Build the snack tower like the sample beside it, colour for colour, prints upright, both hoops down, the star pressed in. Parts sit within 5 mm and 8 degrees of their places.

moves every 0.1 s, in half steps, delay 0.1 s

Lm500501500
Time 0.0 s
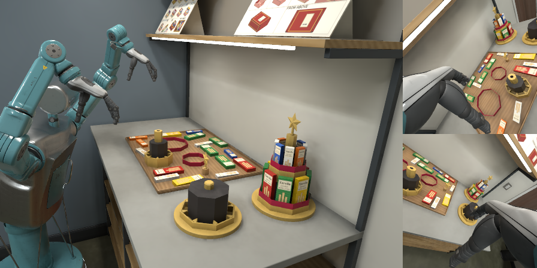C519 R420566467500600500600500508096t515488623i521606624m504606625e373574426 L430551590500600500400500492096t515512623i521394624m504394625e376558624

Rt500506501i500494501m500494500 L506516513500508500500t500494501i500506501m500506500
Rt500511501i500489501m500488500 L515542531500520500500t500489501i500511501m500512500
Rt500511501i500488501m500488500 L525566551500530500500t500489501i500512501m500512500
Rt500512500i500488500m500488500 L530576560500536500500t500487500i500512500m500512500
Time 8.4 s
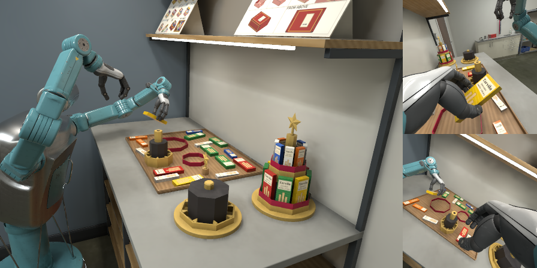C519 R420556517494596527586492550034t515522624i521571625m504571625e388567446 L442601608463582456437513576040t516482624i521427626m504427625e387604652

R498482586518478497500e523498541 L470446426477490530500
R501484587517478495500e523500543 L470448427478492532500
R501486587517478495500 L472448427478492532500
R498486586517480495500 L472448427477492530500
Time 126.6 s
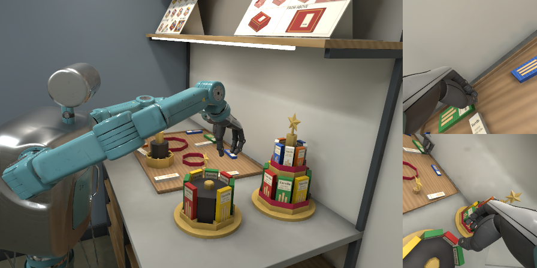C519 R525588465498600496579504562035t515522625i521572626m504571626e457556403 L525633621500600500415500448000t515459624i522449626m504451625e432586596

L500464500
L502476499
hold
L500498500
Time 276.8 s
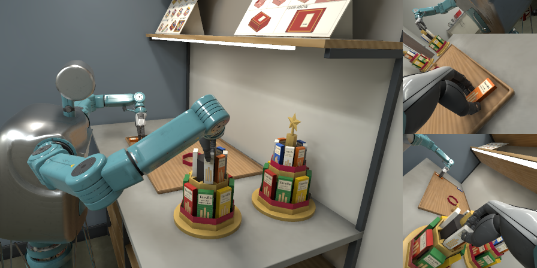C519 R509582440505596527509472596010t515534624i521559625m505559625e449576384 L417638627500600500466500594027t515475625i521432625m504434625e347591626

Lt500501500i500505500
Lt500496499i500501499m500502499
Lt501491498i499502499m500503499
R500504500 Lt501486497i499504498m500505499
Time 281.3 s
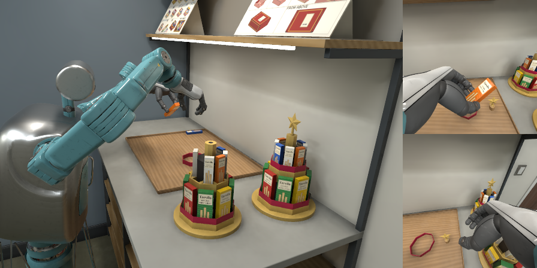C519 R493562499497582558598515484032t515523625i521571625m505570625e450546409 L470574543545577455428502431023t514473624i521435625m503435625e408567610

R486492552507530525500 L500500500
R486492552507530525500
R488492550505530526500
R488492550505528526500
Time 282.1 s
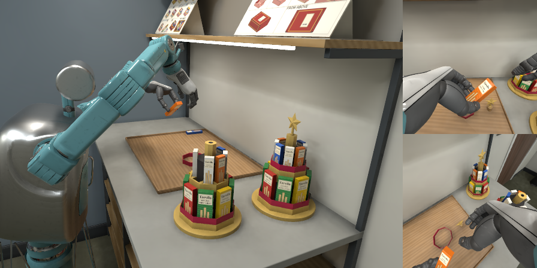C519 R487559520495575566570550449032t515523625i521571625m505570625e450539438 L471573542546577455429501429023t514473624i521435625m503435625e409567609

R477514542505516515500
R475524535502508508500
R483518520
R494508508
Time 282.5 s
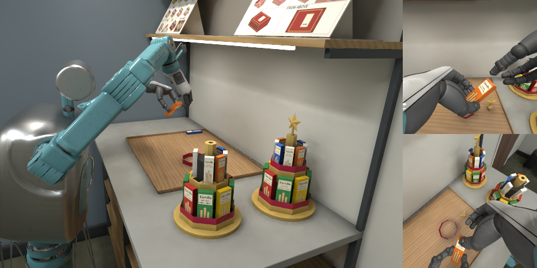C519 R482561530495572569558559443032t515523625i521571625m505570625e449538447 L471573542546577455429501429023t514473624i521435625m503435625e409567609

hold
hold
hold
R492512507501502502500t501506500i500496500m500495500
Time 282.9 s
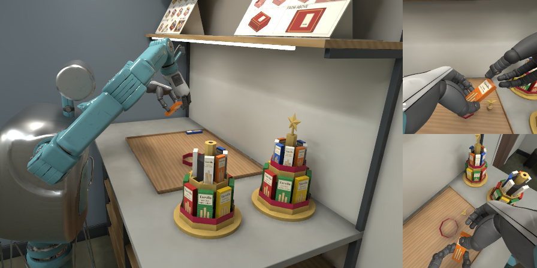C519 R482562531495572569558559443032t515523625i521571625m505570625e449538447 L471573542546577455429501429023t514473624i521435625m503435625e409567609

R485524513 Lt501490498
R486524515501502502500t500506500i500496500m500495500
R491514511t500505500i500495500m500495500
R495506506t500504500m500495500
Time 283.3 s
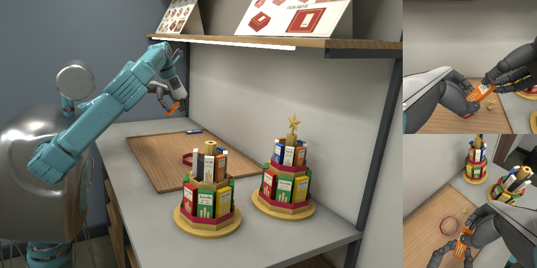C519 R479566533495572570556560443021t515529625i521567625m505565625e450539448 L471573542546577455429501429023t515473624i521435625m503435625e409567609

Rt500505500i500495500m499495500
Rt500505500i500495500m499494500
Rt500505500i500495500m500494500
Rt500500499i500499500m500494500
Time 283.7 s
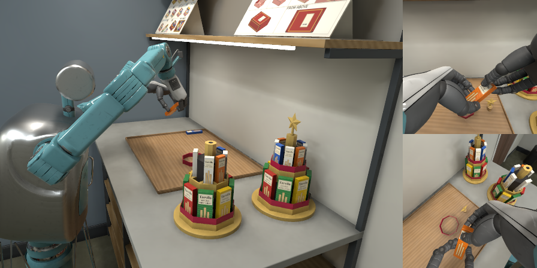C519 R479567534495572570556560443012t515533625i521561626m504559626e450539448 L471573542546577455429501429023t515473624i521435625m503435625e409567609

Rt500505498i499498499m500499499
Rt501510497i499496498m500499498
Rt501514496i499494498m500498498
Rt501512496i500494498
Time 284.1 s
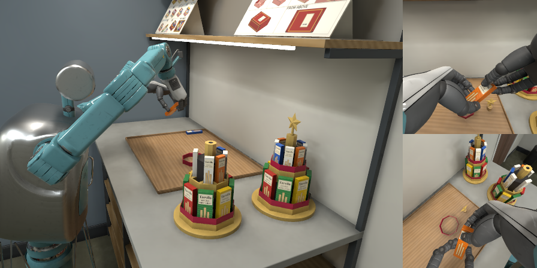C519 R479567534495572570556560443010t515534624i521560625m504559626e450539448 L471573542546577455429501429023t515473624i521435625m503435625e409567609

Rt501511497m501496498 B500500497
B498503488
B496508474
L498498501 B493513460
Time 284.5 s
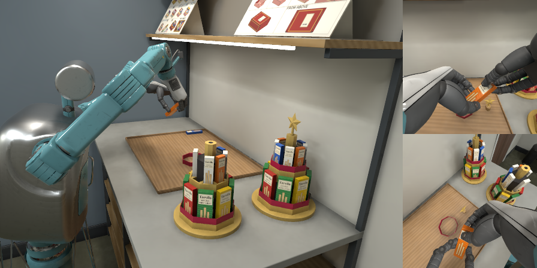C519 R479567531497572570555560441010t515535624i521560625m504559625e449539447 L472573540544577454427501431023t515473624i521435625m503435625e411567608

B492517449
B491520440
B490522433
B489523428
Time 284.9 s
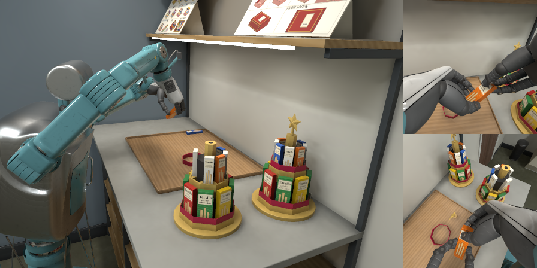C519 R480567517508571569544560433010t516535624i521560625m505559625e437539439 L473573526536577447417501444023t515473624i521435625m503435625e423567604

B489524426
B489523427
B490522431
B491520438
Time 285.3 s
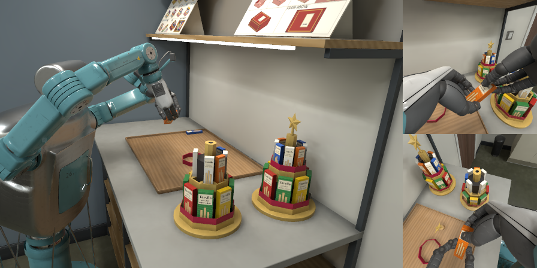C519 R476567497523571566528560425010t516535624i521560625m505559625e418539430 L472573508524577441407500464023t515473624i521435625m503435625e440567595

B492518446
B493514456
B495510468
B497505482
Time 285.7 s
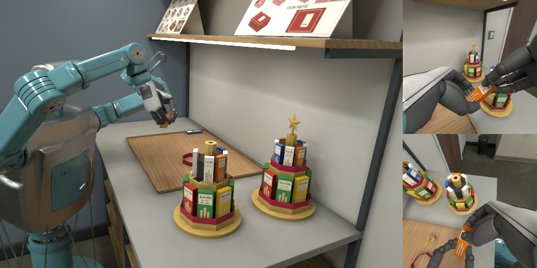C519 R471566484533571562517560422010t516535624i521560625m505559625e402539427 L469573495514577438402501478023t515473624i521435625m503435625e452567585

hold
hold
Lt501491498i500505499m501503499 B500500500
R500498500 L500498500t500496499i500502499m500501499
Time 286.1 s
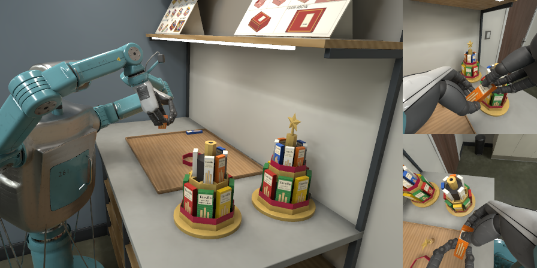C519 R470567482534572561515560421010t516535624i521560625m505559625e399539427 L468573493513577437402501480023t515473624i521435625m503435625e454567583

R500496500 L500496500t500501500i500499500m500499500
R499496498 L499494504i500499500
R505492488498498499500 L500482527501498502500t500502500i500498500m500498500
R508486477495498497500 L502472556502494506500t500502500i500498500m500498500
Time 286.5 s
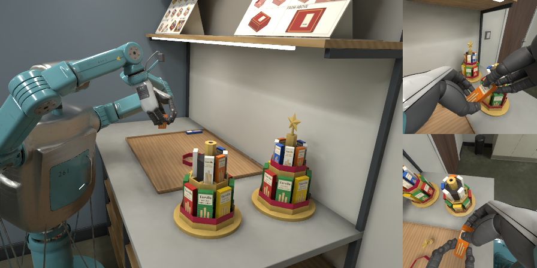C519 R470566481534572561515560421009t516535624i521560625m505559625e399539427 L468572494513577437402500480027t515475625i521434625m503434625e454567583

R512488478491496492500 L514484581503486512500t500505500i500495500m500494500
R516494485486494489500 L526506596507480517500t500507500i500492500m500492500
R520500490481492487500 L536524602508476521500e474516560
R521504492480490487500 L538530601511474522500e465506565
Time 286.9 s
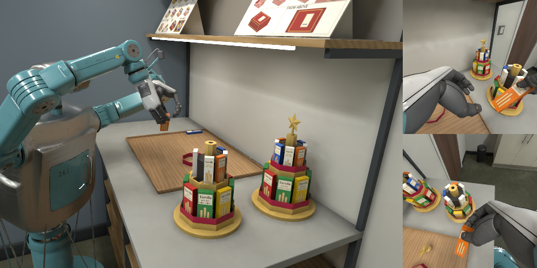C519 R473564477536574556521552417009t516535624i521560625m505559625e398539426 L472571512512580441405492470038t515480625i521427625m503427625e450568593

R519506494480490487500 L538532599510474520500t500501500i500498500m501498500e465506556
R519506494480490487500 L538534599510472520500
R522508496479490485500 L540538599508472521500
R522508496480490487500 L540538599509472518500
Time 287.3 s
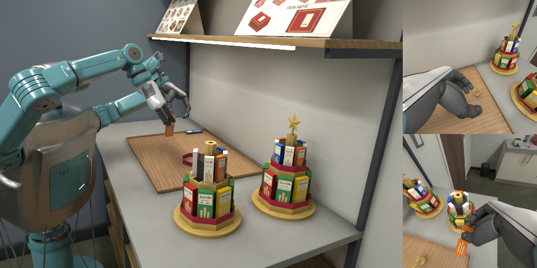C519 R478565475540579547532537413009t516535624i521560625m505559625e398538428 L480578533510585449415481451043t515482625i521424625m504424625e444570605

R518506497478488488500 L538536599509470518500
R520508496478488488500 L538536599511470517500
R520508496478490490500 L535538598511470517500
R520508496478490490500 L531538599511470516500e478516525
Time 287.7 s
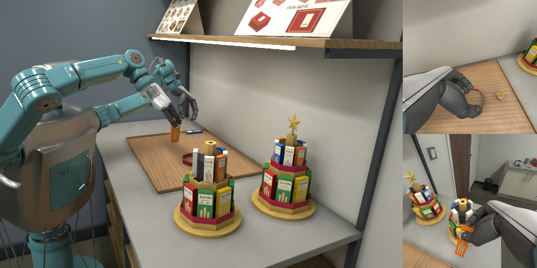C519 R482567474543582538542519411009t516535624i521560625m505559625e399538429 L488586554509590457430474433043t515482625i521424625m504424625e439576612

R520508496478488490500 L528536600510470514500e478510523
R518508497478488490500e510510499 L526536603510470514500e477506521
R520510496478490490500 L524538601510468514500e477504519
R522510496479490492500 L520538603512468513500e480502516
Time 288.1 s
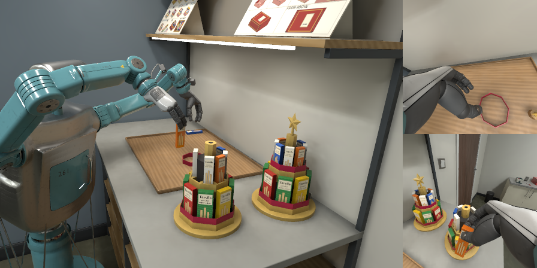C519 R486569473546584528550502413009t516535624i521560625m505559625e400539430 L494594576507593465450473418043t515482625i521424625m504424625e435578617

R520506496479488492500 L516536604512468513500e481502514
R518508497479488492500 L512536605512468511500e483498511
R522512496479488492500 L510538603512468511500e484500511
R523512493479490492500 L506538605511468509500
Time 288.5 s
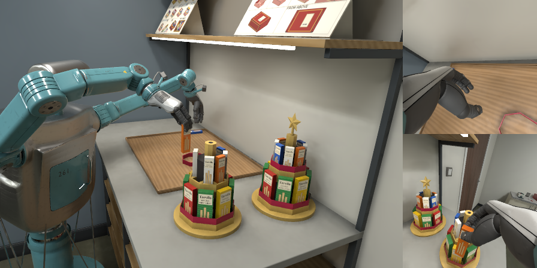C519 R491571472549585519556485419009t516535624i521560625m505559625e401540431 L498602598505596474473476407043t515482625i521424625m504424625e431579620

R521510492479490494500 L500536604513468509500
R519510492482490495500 L498536605513468509500
R519512488486492496500 L495538604513468509500
R521516486489494497500 L491538605512468507500
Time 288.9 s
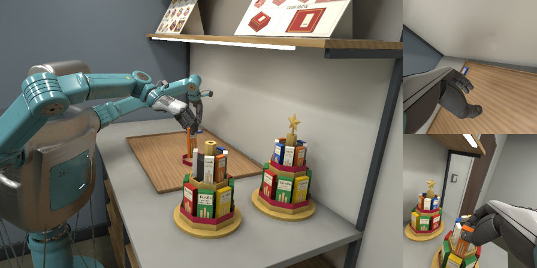C519 R495573470552585511561472426009t516535624i521560625m505559625e402541432 L498610621503598483497483402043t515482625i521424625m504424625e429581622

R520516482 L489538603512468505500
R518514482 L489538603512468505500
R511508486 L488538601514468504500e508502498
R503504495 L489538597514470504500e513500494
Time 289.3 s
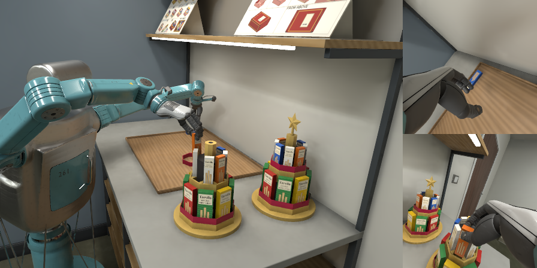C519 R499576466553585509562469428009t516535624i521560625m505559625e404544430 L495618643502600491521491403043t515482625i521424625m504424625e428584623

L490538586511474503500e517500489
L494538571509478502500
L498540544506486500500
L500540523504494501500
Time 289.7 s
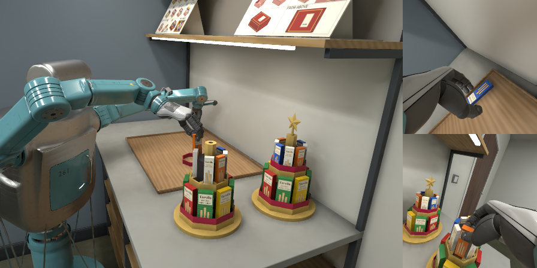C519 R499577466553585509562469428009t516535624i521560625m505559625e404544430 L493626660500600498539499408043t515482625i521424625m504424625e431584621

L500526508502498499500
hold
hold
hold
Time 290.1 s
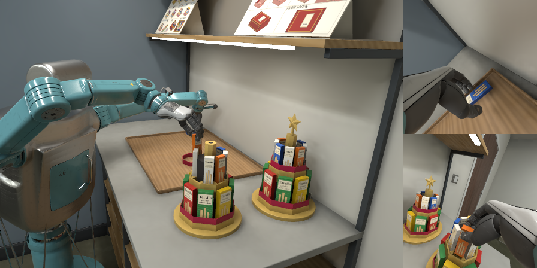C519 R499577466553585509562469428009t516535624i521560625m505559625e404544430 L493631662500600500540500408043t515482625i521424625m504424625e432586620

hold
L495508510495500497500
L489516520490502495500
L489524520491502497500
L493526511
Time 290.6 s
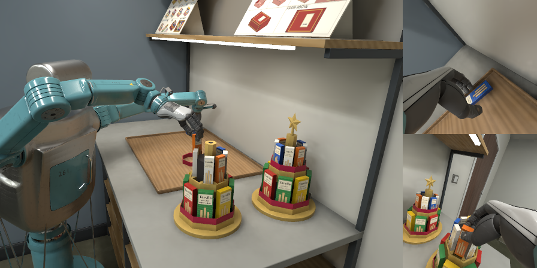C519 R499577466553585509562469428009t516535624i521560625m505559625e404544430 L492632664502600496540496408043t515482625i521424625m504424625e431586621

R502500499 L500518500498500499500
L504506493
L509500483
L511500474
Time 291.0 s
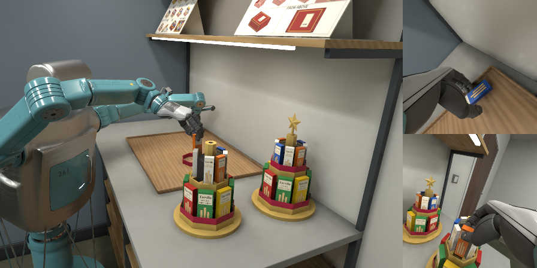C519 R499576466553585509562469428009t516535624i521560625m505559625e404544430 L492636665503600494539493408043t515482625i521424625m504424625e430587622

L510500472
L508498479
L505490490
L500482500
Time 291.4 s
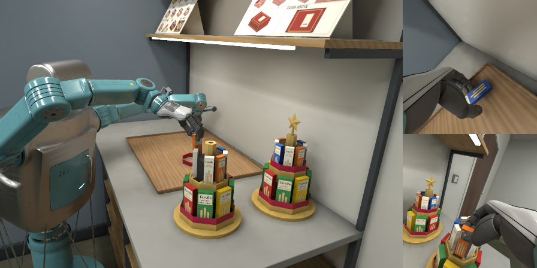C519 R499576466553585509562469428009t516535624i521560625m505559625e404544430 L494636660503600494539493408043t515482625i521424625m504424625e431587621

L495478510507500504500
L491480517512500507500
L493488512510500505500
hold
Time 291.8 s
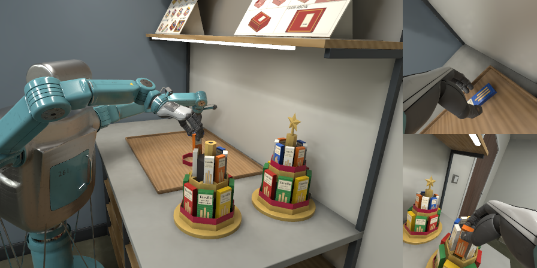C519 R499576466553585509562469428009t516535624i521560625m505559625e404544430 L493632661501600498539498408043t515482625i521424625m504424625e432586621

hold
hold
R504504493504498499500 L500518500
R511508486508496500500 L502534499500502500500
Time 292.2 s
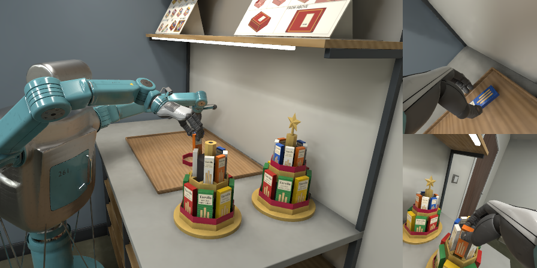C519 R499576466553584509562469428009t516535624i521560625m505559625e404544430 L493631662500600500539500408043t515482625i521424625m504424625e432586621

R511514488 L502536499
R507518494 L502530499499502498500
R501512498 L500518500
L498506501
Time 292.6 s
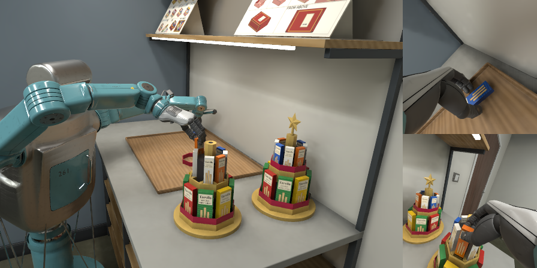C519 R501580464552584513563471428009t516535624i521560625m505559625e405546427 L493638662500600500538500407043t515482625i521424625m504424625e431588621

R500500500502500499500
hold
hold
R502502499500498500500 Lt500494500i500504500m500504500
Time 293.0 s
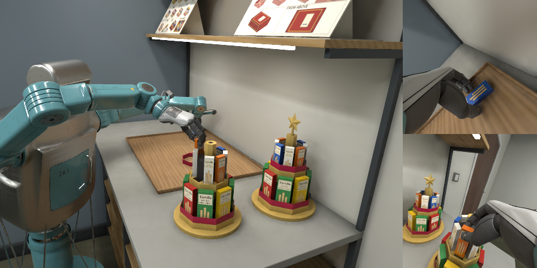C519 R501580464553584513563472428009t516535624i521560625m505559625e405546427 L493638662500600500538500407043t515482625i521424625m504424625e431588622

R504506499
R502514499500498500500 Lt500494500i500504500m500504500
R500518500 Lt500495500i500504500m500504500
Lt500495500i500504500m500504500
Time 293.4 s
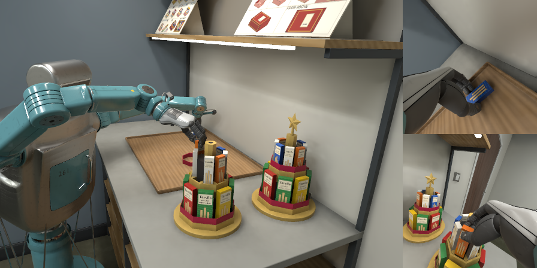C519 R501582464553584514564472429009t516535624i521560625m505559625e405546426 L493638662500600500538499407034t515477625i521428625m504428625e431588622

Lt500495500i500504500m500504500
R500500500 Lt500495500i500504500m500504500
Lt500498500i500504500m500504500
Lt500498499i500501500m499500500
Lt500494498i500502499m500500499
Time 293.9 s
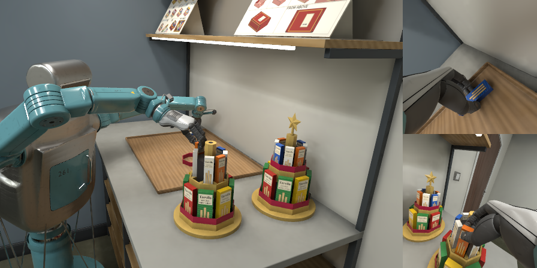C519 R501583464553584514564472429009t516535624i521560625m505558625e405547426 L493638662500600500538499407025t515473625i521433625m504433625e431588622

Lt501490497i500504499m500501499
L502502501t501489497i500506498m500503499
hold
hold
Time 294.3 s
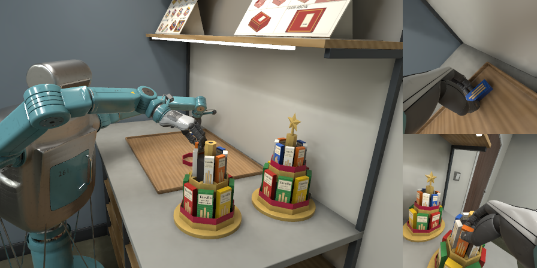C519 R501583464553584514564472429009t516535624i521560625m505558625e405547426 L493638662500600500538500407024t515471624i521433625m504432625e431588621

hold
R500506500
R498514499
R499518498
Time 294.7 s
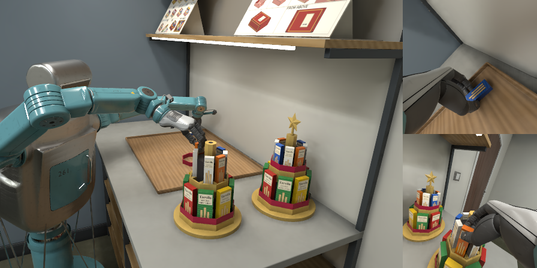C519 R501583464553584514564472429009t516535624i521560625m505558625e406547426 L493639662500600500538500407023t515471624i521433625m504433625e431588621

R500514500
hold
hold
hold
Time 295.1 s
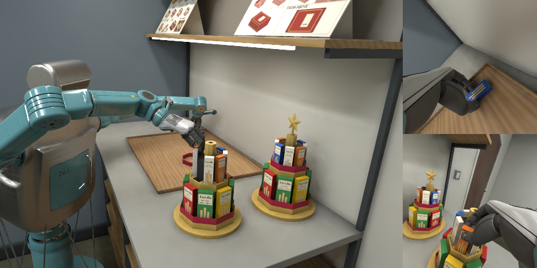C519 R501586464553584514564472429009t516535624i521560625m505558625e406548425 L493639662500600500538500407023t515471624i521433625m504433625e431588621

Rt500505498i500497499m500498499 L499476496500504500500
R499502502t501500500i500499500m500499500e497496503 L497454488500508500500
Rt500499500i500501500m500501500e497496503 L493452475498520499500
R497500503t500499500i500502500m500502500 L491466463495530497500
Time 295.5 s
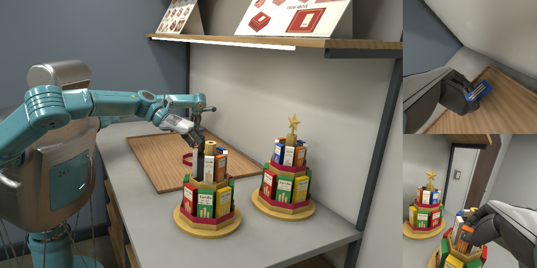C519 R501586464553584514564472429011t516533625i521560625m505559625e406548425 L493633660501600500534499406023t515471624i521433625m504433625e430588622

R497496503t500498500i500503500m500503500 L489478455495536497500
R497490503t500497500i500503500m500503500 L486484452495540497500
R492482509t500491500i500509500m500509500 L486488452495540497500
R487474514t499491500m500509500 L488490453494540495500
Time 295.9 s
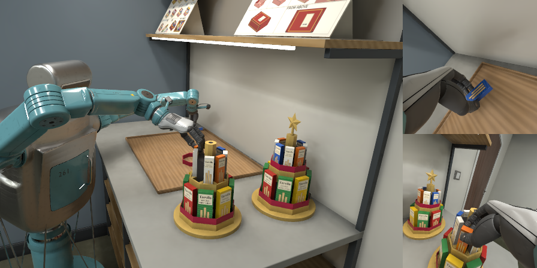C519 R500585465553584514564472429017t516531625i521564625m505562625e405547426 L490628651502600496507496400023t515471624i521433625m504433625e420590628

R482474516503500503500 L488490453494538495500
R481478514504500507500i500502500 L488490451494538495500
R484486509504500507500 L488492451496540495500e464522511
R492494507e495492506 L488492453496540493500e465526510
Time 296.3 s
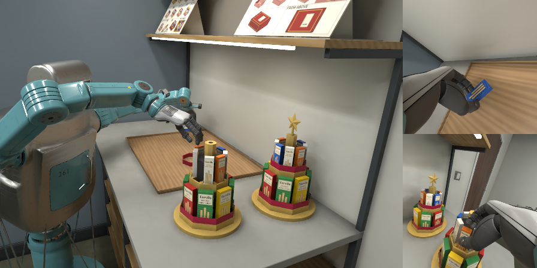C519 R497580468550585516565475428032t515523625i521571625m505570625e404545427 L488626641504600492479493403023t515471624i521433625m504433625e411593632

L488492453496538493500
R498496501500500500500 L488490451496538493500
R498502501 L486492452496538495500
L490492453496540493500
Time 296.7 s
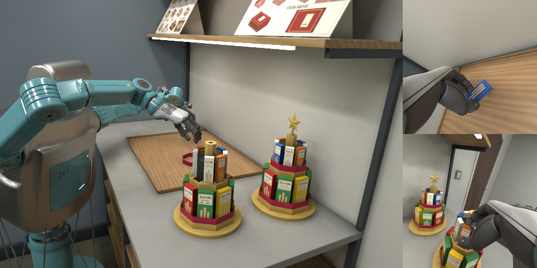C519 R496579469549586516565476428033t515523625i521571625m505570625e403544427 L485624630507599489452493413023t515471624i521433625m504433625e404597634

L488492453496540493500t500492498m501504499
L486492454496538493500
L488492451498538492500e477522500
L488490451497538490500e477522500
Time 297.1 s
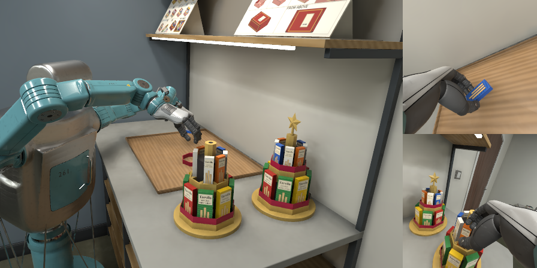C519 R496579469549586516565476428033t515523625i521571625m505570625e403544427 L483622620508598485429495430023t515471624i521433625m505433625e398601635

L488490451497538490500e477518500
L488492453497538490500e479516500
L488492453497540490500e482520497
L486492454497538490500
